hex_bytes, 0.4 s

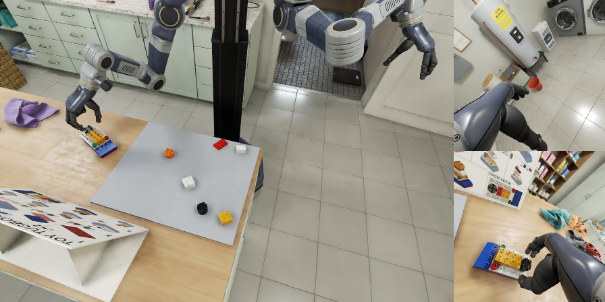R -475 619 648, -1 100 0, -78 -1 -62, 44, tips 15 17 124, 24 76 125, 7 77 125, -10 41 62, -22 40 55. L 603 441 747, 0 100 0, -76 1 65, 96, tips 15 12 123, 21 -106 124, 4 -106 125, -13 -107 122, -28 -104 102. Base. Camera 702, 2 76 65, 100 -2 0

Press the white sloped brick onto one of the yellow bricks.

A395D17E280E80746087E8008008008008008008008008008007FF8117FA7FB81D7FB7FE802800800800000800800800800800800800800800800800800800800800800800800
